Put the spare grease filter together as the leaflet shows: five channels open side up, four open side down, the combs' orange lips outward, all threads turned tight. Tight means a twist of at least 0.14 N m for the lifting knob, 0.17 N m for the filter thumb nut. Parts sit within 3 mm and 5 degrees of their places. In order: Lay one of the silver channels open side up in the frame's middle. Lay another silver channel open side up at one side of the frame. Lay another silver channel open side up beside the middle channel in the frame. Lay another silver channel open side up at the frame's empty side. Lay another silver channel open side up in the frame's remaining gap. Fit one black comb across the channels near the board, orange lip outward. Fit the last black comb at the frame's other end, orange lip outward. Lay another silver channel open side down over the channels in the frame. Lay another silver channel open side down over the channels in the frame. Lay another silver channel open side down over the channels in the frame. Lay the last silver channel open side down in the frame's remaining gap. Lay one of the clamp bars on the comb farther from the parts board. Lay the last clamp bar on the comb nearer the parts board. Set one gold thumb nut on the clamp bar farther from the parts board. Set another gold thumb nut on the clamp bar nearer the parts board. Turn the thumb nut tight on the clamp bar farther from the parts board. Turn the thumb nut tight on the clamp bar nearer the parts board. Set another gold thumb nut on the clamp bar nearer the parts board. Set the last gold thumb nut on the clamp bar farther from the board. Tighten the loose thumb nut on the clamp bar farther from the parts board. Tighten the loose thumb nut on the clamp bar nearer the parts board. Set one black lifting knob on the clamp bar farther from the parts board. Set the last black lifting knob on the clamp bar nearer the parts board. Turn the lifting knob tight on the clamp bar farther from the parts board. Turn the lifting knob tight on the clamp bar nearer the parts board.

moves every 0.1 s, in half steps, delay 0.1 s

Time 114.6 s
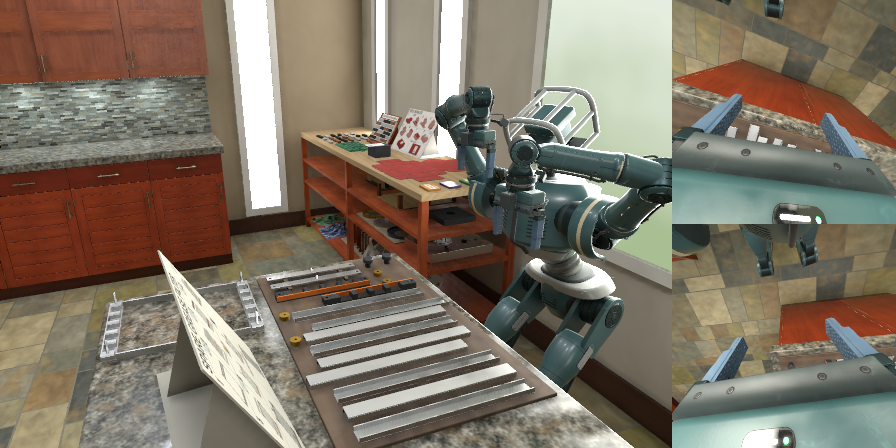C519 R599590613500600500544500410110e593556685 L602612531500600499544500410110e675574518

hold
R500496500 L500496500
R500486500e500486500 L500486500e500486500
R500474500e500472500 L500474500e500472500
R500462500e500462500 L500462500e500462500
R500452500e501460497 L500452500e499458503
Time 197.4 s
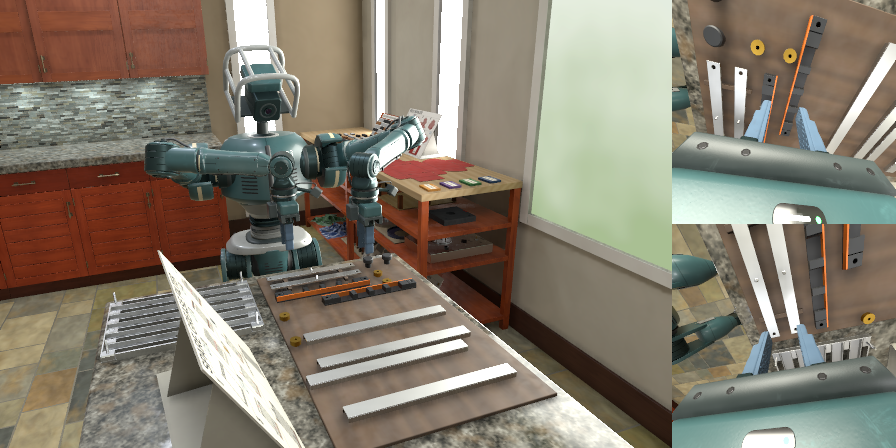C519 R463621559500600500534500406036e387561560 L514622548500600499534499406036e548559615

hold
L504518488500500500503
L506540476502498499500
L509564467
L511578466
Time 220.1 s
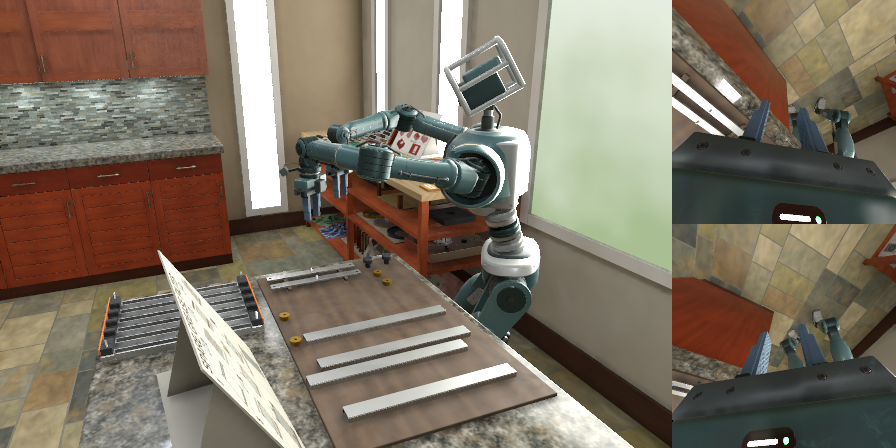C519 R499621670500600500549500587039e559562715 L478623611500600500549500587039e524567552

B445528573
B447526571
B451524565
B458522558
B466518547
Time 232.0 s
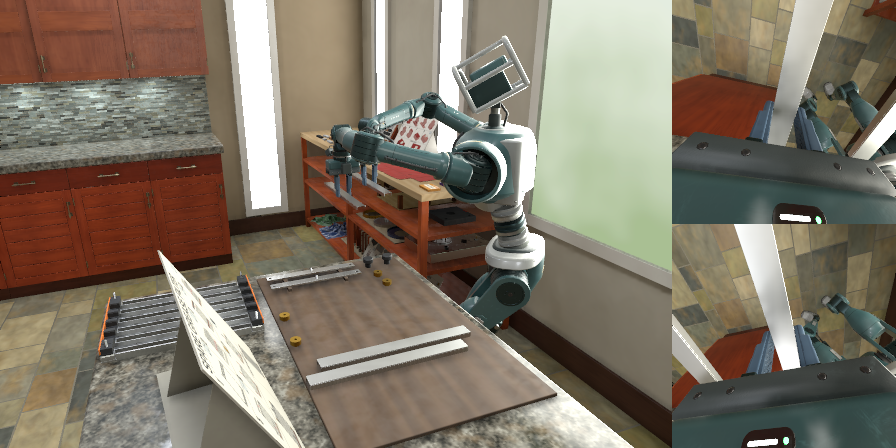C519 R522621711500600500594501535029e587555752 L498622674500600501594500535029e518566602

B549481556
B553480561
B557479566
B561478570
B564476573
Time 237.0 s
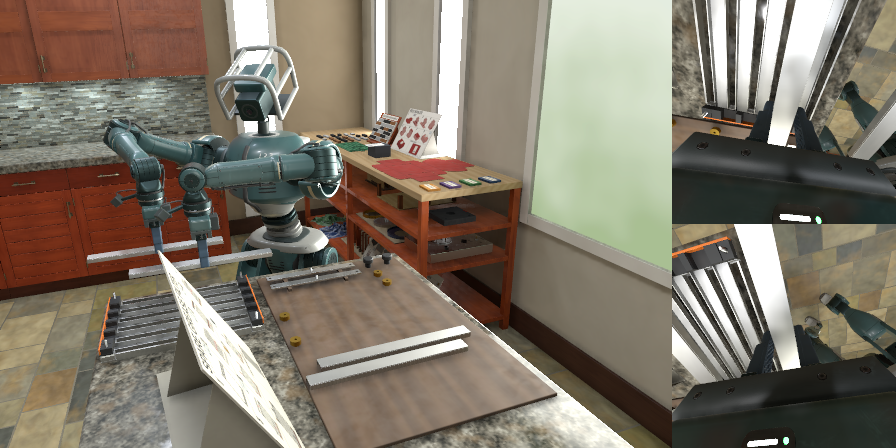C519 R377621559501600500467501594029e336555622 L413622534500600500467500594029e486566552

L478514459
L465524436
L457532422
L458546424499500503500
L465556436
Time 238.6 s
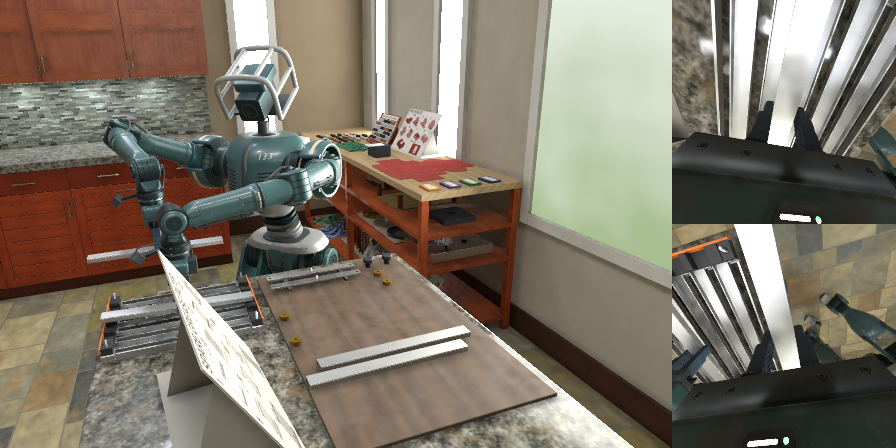C519 R377621559501600500467501594029e336555622 L403642513496600499467500594029e469579551

L504512500
L505508502
L503510503501500497500
L500512500502500495500
L498512501502500495500
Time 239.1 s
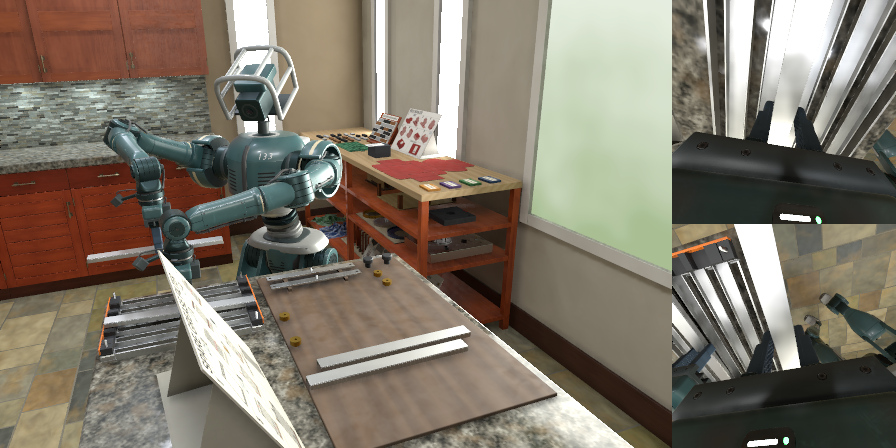C519 R377621559501600500467501594029e336555622 L404645513497600499467500594029e470581551

L500510500500500496500
hold
hold
hold
L500500500500500500510
L500500500500500500507
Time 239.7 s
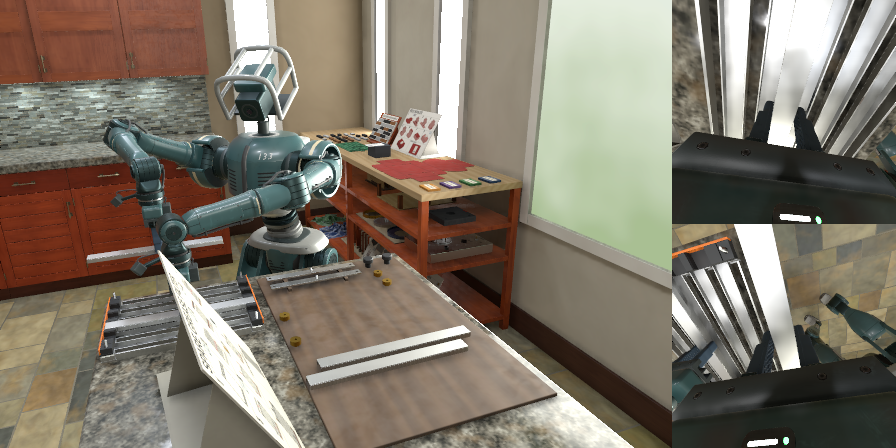C519 R377621559501600500467501594029e336555622 L404647513500600500467500594029e468582551

hold
hold
L500492500
L500478500
L505458502500498500500
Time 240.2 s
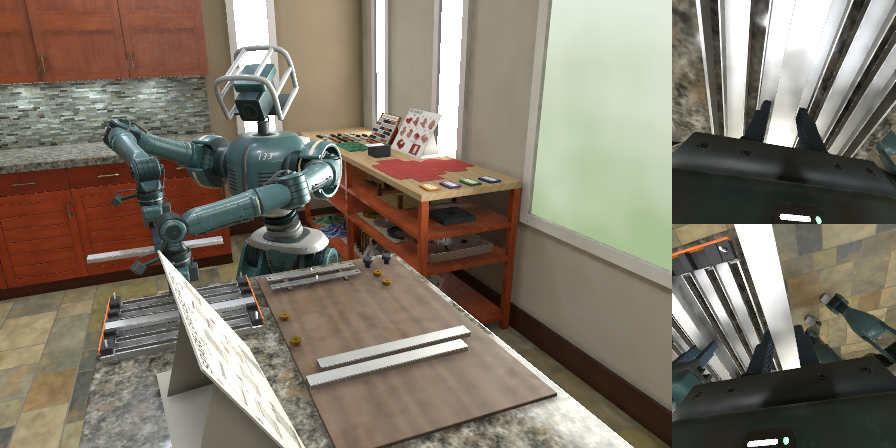C519 R377621559501600500467500594029e336555622 L404646513500600500467500594036e468582551

L515440507500496500500
L536440516500488500500
L565452529500478500500
R507502491 L584468536500468500500
R517506478 L590476540502460499500e604470503
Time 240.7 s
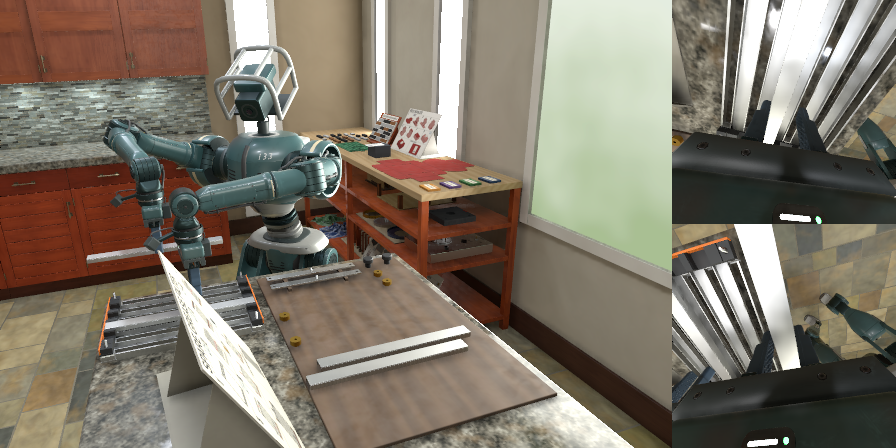C519 R377621559501600500467501594029e336555622 L414632518500600499456501590036e479574550

R530512461499500503500 L590480540502456499500e600472511
R542516441498500505500 L590482540502454499500
R552522429 L593482542502452499500
R557524425 L593482542502452499500
R551534431498502501500 L590480539502458499500
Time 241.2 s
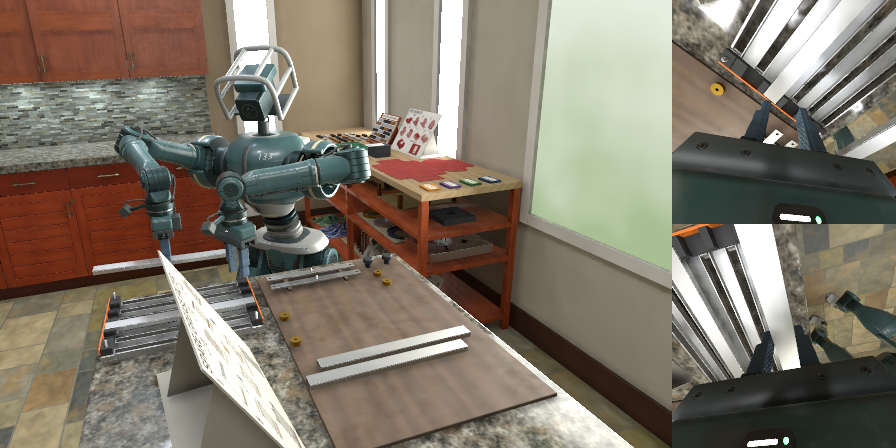C519 R387626545498600500466500594029e348559611 L438627529499600499423500564036e506568554

R541548444 L585480538502464499500
R527556464 L572484532502472499500
R511550483 L552490525501482497500
R500534496 L532494516501492497500
hold
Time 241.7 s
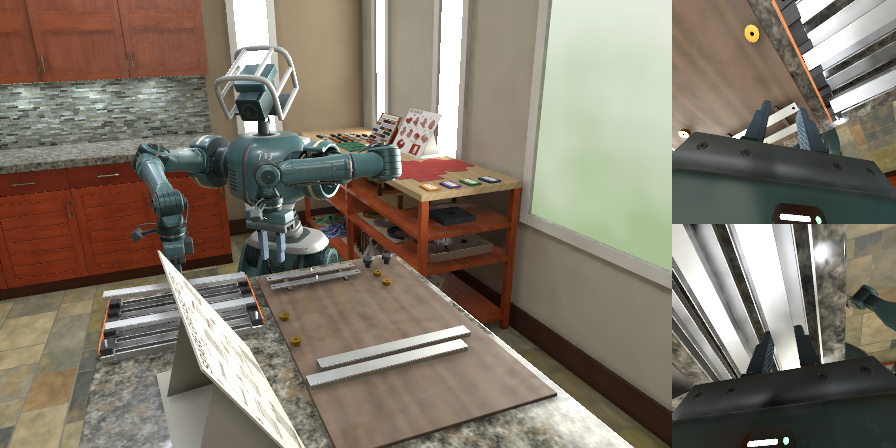C519 R395638535498600499467501595029e363570602 L456622538500600499409500542036e526569562

R500502500
L500500500500500500500
hold
hold
R503506501
R507512502499498503500
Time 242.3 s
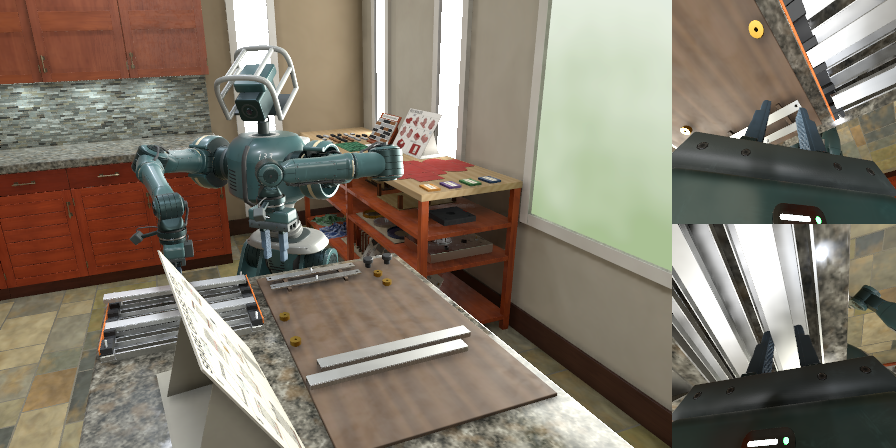C519 R395639535498600498467501595029e363571602 L457622538500600500409500542036e528569563

R507514502
R503514501
R501512502
R503510503
R504508500499500498500
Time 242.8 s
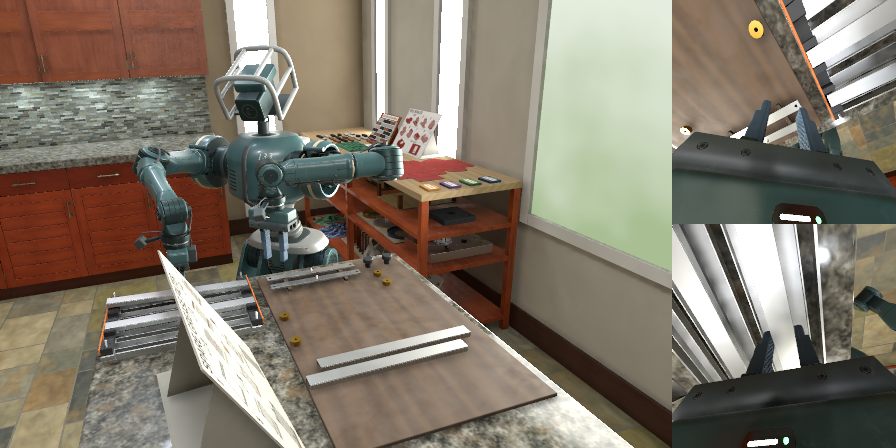C519 R396642535497600498467501594029e363573601 L457622538500600500409500542036e528569563

R503510501500500496500
R500512500502500495500
R498512501502500495500
R500506500
hold
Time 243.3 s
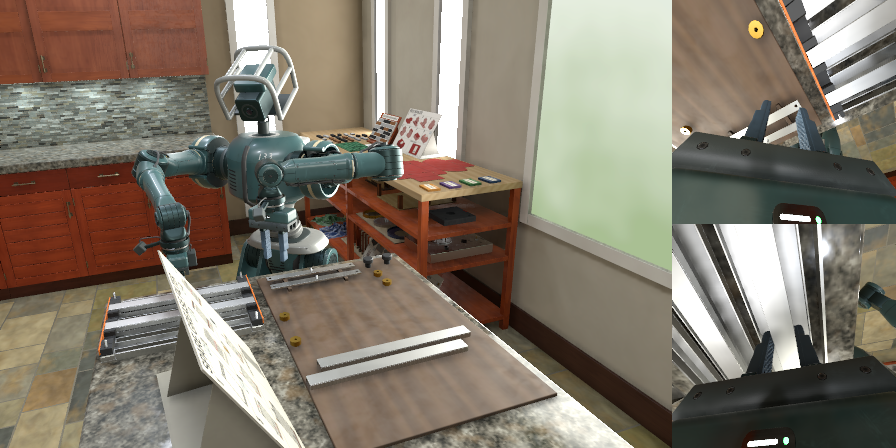C519 R397645535501600499467501594029e362575601 L457622538500600500409500542036e528569563

hold
R500502500500500500510
R500502500500500500507
hold
hold
R500490500 L489500500
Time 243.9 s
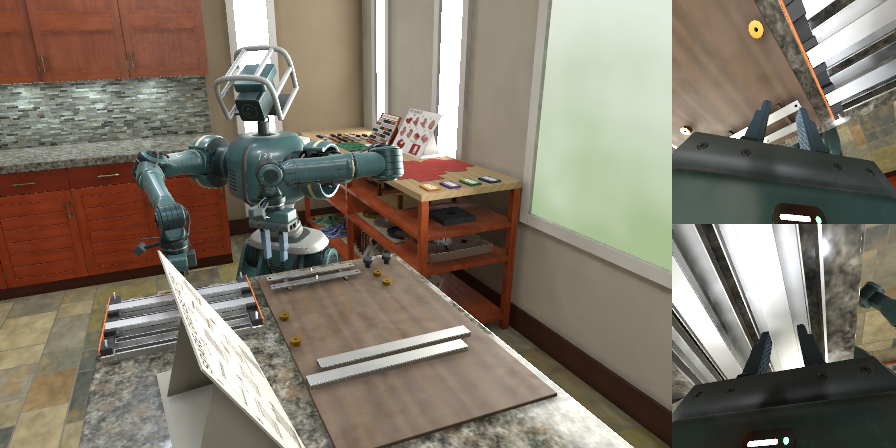C519 R397646535501600499467501594036e362575601 L457622538500600500409500542036e528569563

R500472500 L468500501500502500500
R491450504500496500500 L442500501500506500500
R477434513500492500500 L417500502500508500500e427478470
R453434529500482500500 L401500504500508500500e411476470
R430448546500468500500 L394500502500510500500e404482473
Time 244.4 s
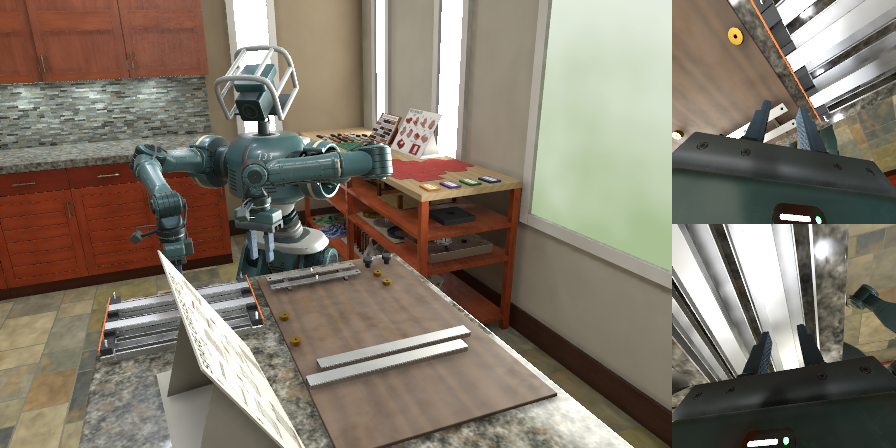C519 R394636536501600499464501593036e360570603 L446622538500600500411500545036e518566558

R414464556500456500500 L394500502500510500500
R409470558500450500500 L394500502499510503500
R411472558503450501500 L396500501499510503500
R414472556503454501500 L398500502500512500500
R425476550500464500500 L413500503500510500500
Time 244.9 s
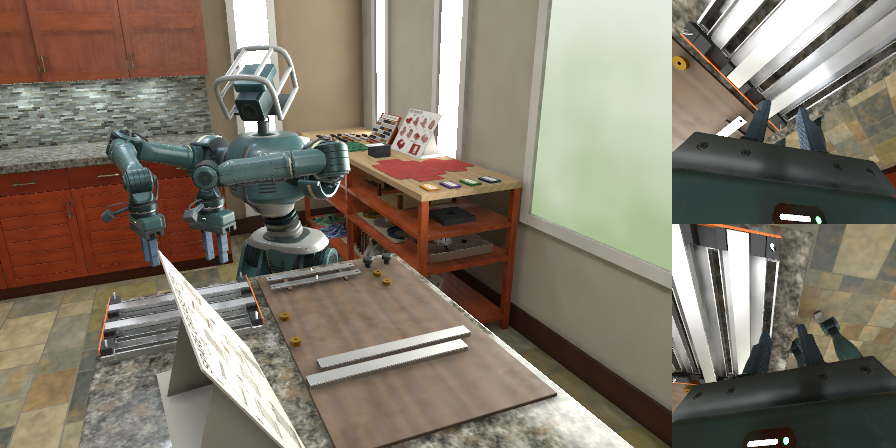C519 R373625550500600499431501573036e338562617 L417622538500600500415500553036e491564552

R441482537500476500500 L435500503
R466490524503488501500 L461498500499502503500
R488496509503496501500 L485500499
hold
R500500500500500500500
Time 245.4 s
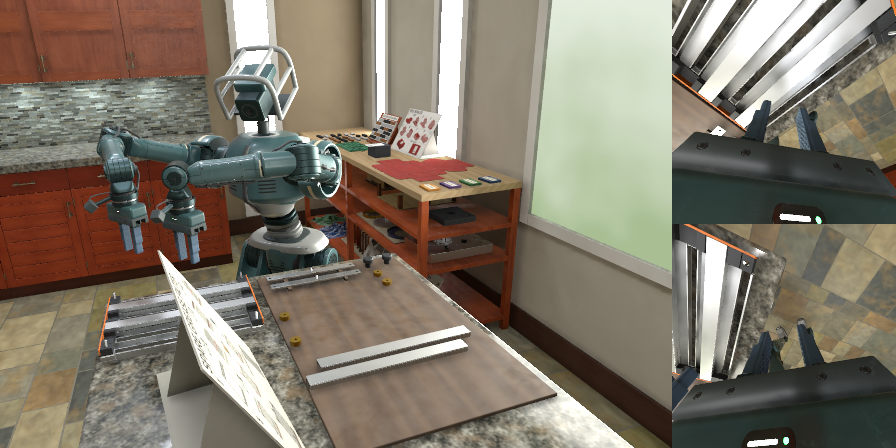C519 R360621559500600500418501557036e328561627 L402622539500600500418500557036e476565553

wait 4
L502500499
hold
hold
hold
B498501498
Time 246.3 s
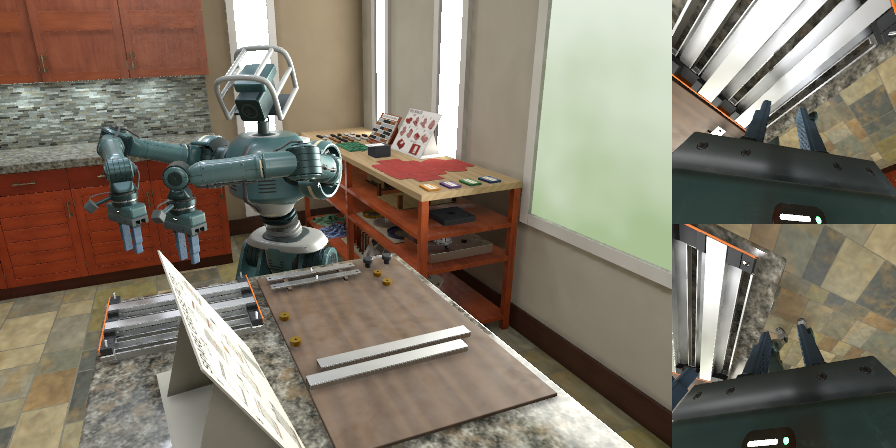C519 R360621559500600500418500557036e328561627 L402622539499600500418500557036e476565553

B495502494
B490504488
B485506481
B479509474
B474511468
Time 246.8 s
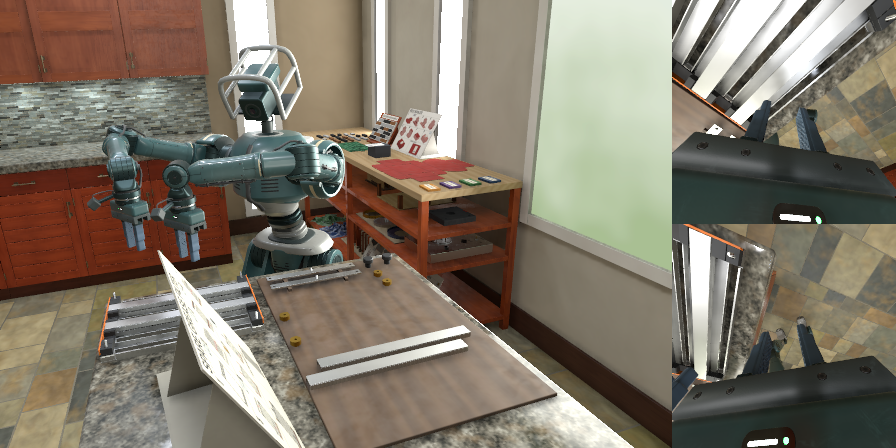C519 R359621566500600500421500561036e330561634 L401622544499600500421500561036e476565555

B470513462
B465515455
B461517450
B457519445
B453521440
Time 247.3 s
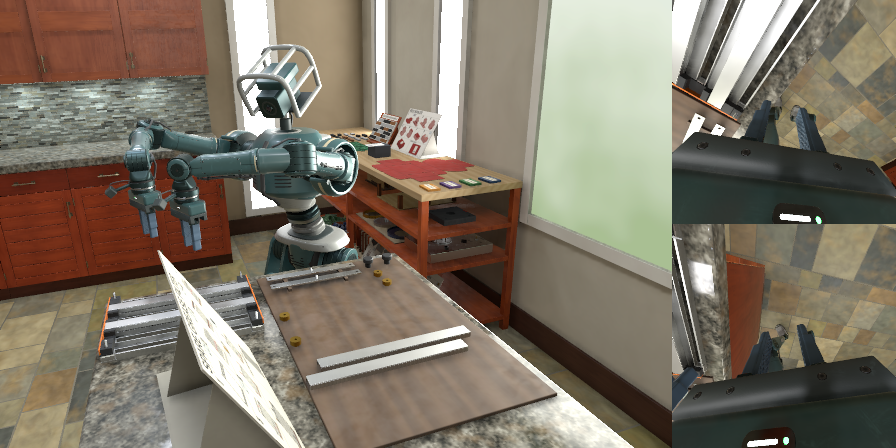C519 R360621593500600499432501573036e341561663 L398622565500600500432500573036e473565562

B449524435
B446525431
B444527427
B441528424
B439529421
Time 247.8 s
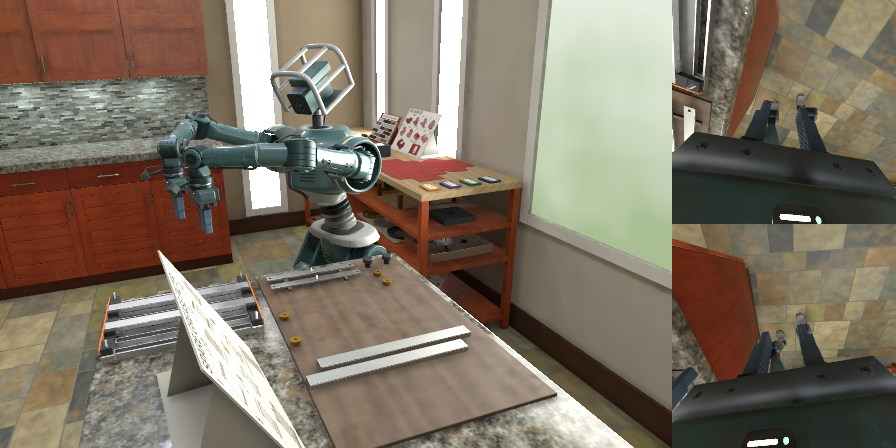C519 R371621634500600499452501588036e369561705 L400622597500600500452500588036e472565576

B437530419
B436531417
B435531415
B434532414
B434532414
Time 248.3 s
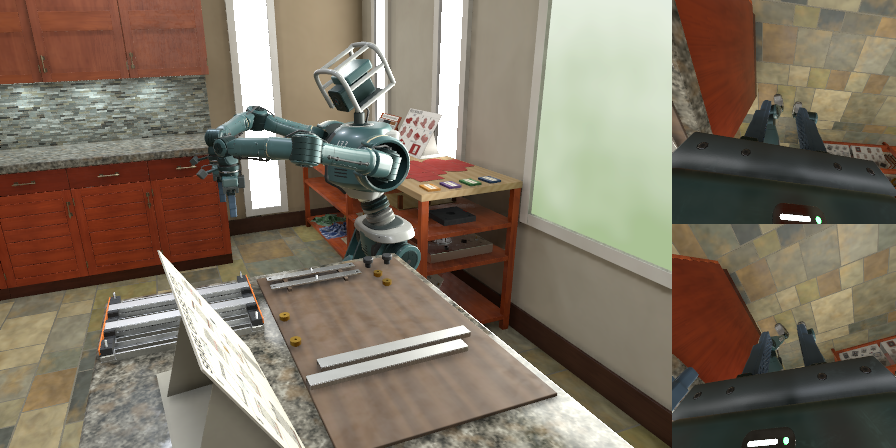C519 R397621679500600499482501598036e416561747 L413622635500600500482500598036e475565592

B434532415
B435531416
B435531417
B437530418
B439529420
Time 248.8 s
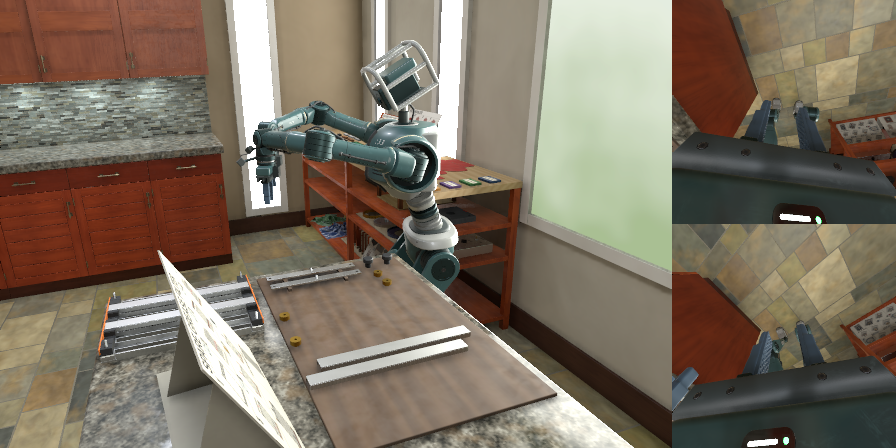C519 R437621714500600499513501599036e476561772 L438622667500600500513500599036e484565607

B441528424
B443527427
B446525430
B449523435
B453521440
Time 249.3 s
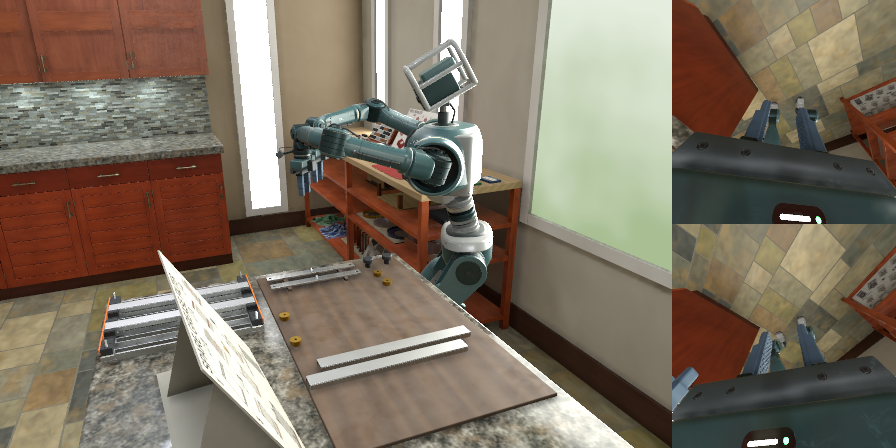C519 R479621733499600499540501592036e534561778 L467622687500600500540500592036e495565617

B457520444
B461518449
B465515455
B469513461
B474511467
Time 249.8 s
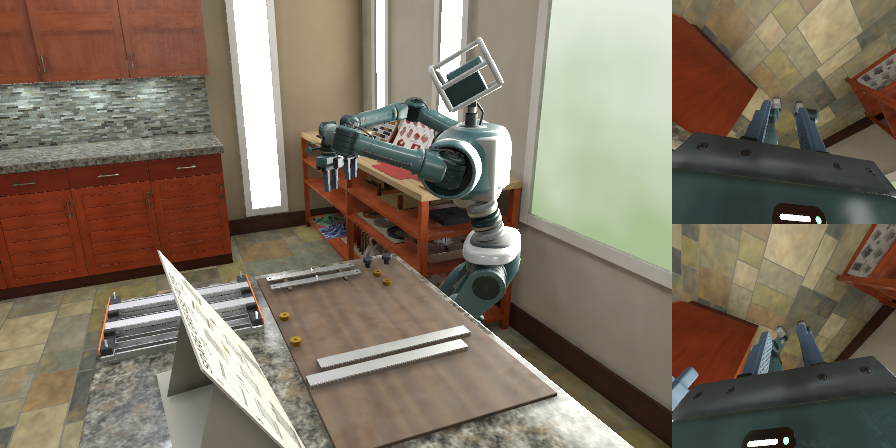C519 R510621739499600500557501582036e575561772 L490622696500600500557500582036e504565622

B479509474
B484506480
B489504486
B494502493
B496502501
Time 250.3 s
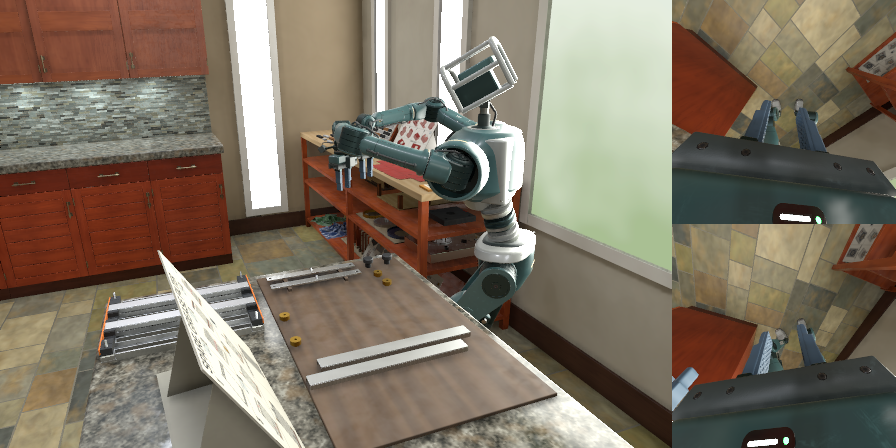C519 R524621740499600500563501577036e593561767 L500622699500600501563500577036e509565624

B490505511
B480511521
B469516532
B460521541
B453524548
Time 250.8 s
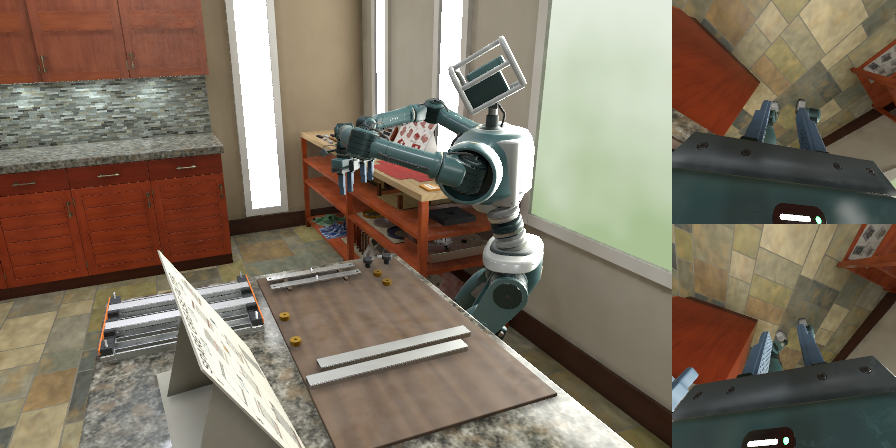C519 R523621723500600500558501582036e592561757 L503622680500600500558500582036e515565610

B447526554
B443528559
B441529561
B440529561
B442528560
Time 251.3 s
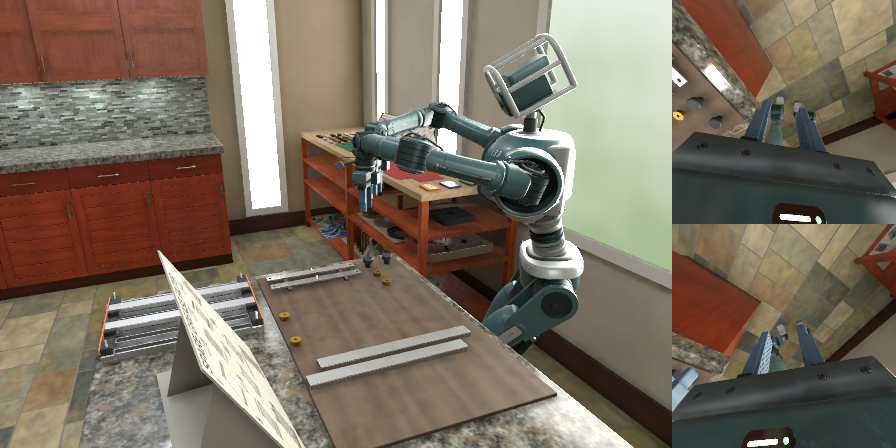C519 R531621675500600500539500592036e590561724 L520622628500600501539499592036e545565564

B445527557
B451525551
B458521544
B467517536
B476513526
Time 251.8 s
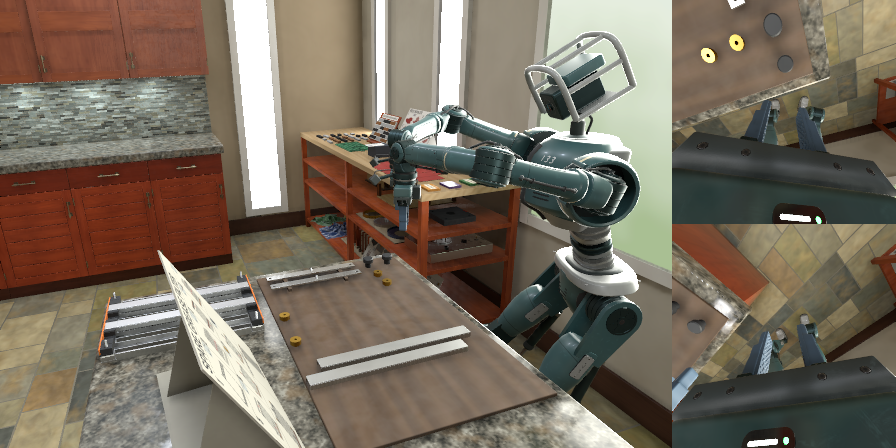C519 R546621633500600500521500598036e596561691 L544622586500600501521499598036e584565526

B486508515
hold
hold
B500500500
B502503506
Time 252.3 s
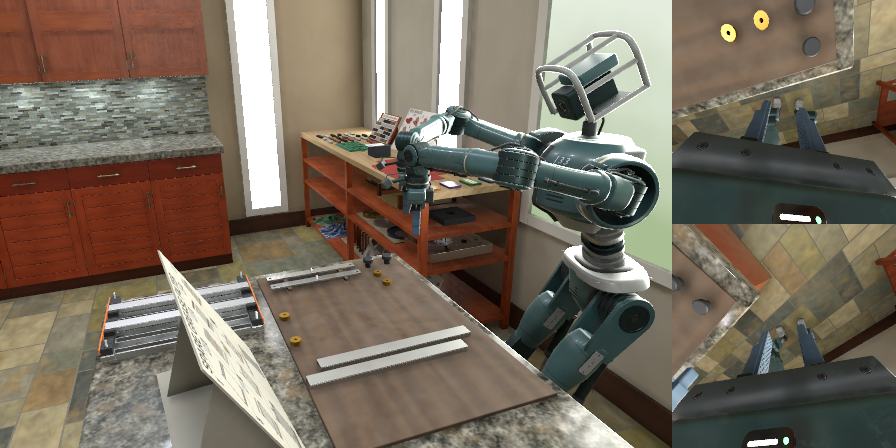C519 R550621626500600500517500599036e598561683 L550622579500600500517500599036e594565518

B509508517
B518515531
B526522544
B532528556
B537532565
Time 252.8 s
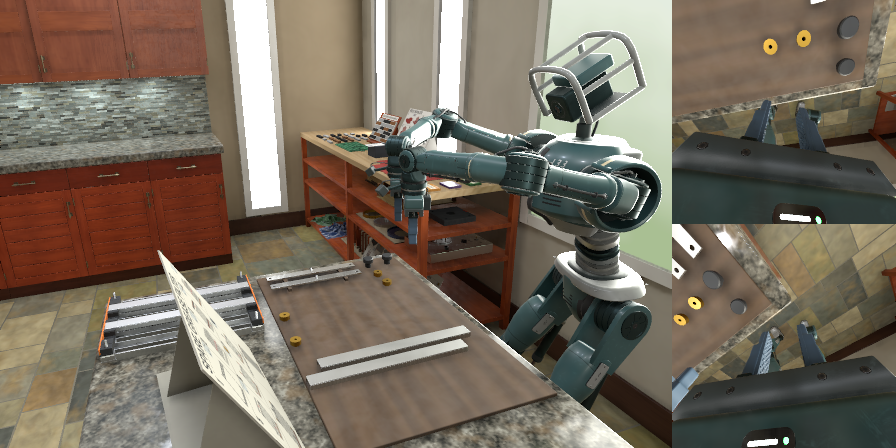C519 R539621605500600499506501600036e584561671 L544622558500600500506500600036e594565505

B541535571
B543536574
B542536573
B539534570
B536531563
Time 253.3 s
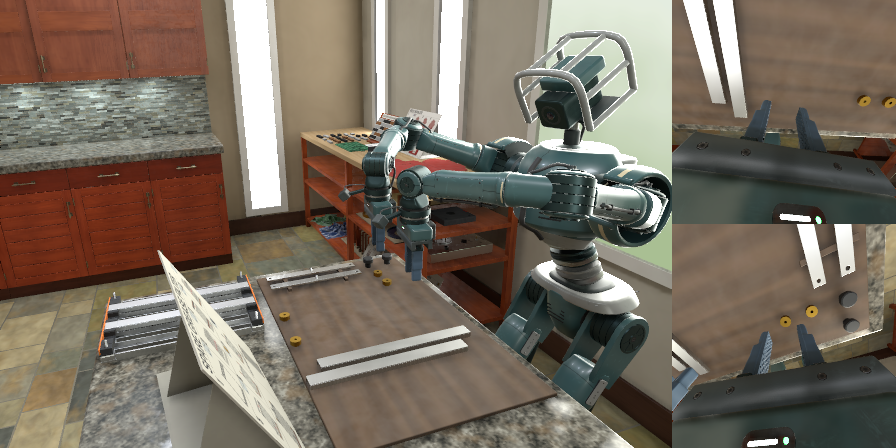C519 R521622547500600500480500598036e548561624 L538622503500600500480499598036e601565467

B531526554
B524520542
B516513529
B508507514
hold
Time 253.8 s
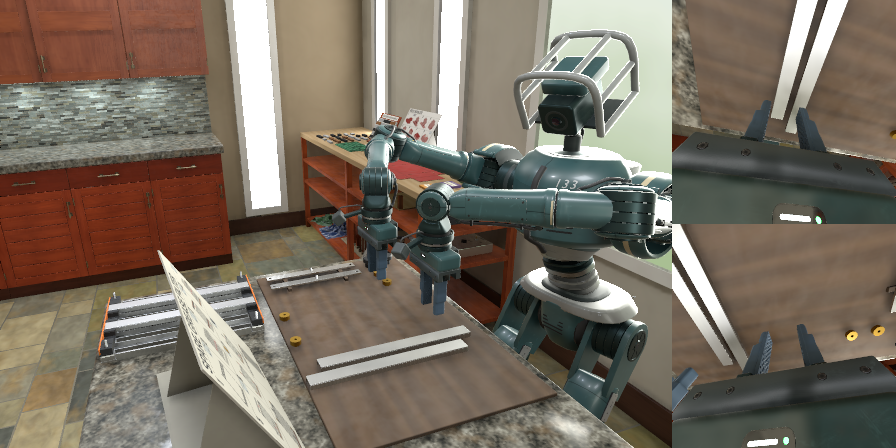C519 R519621510500600500464500593036e531561586 L543622469499600501464499593036e612565441

hold
hold
hold
hold
hold
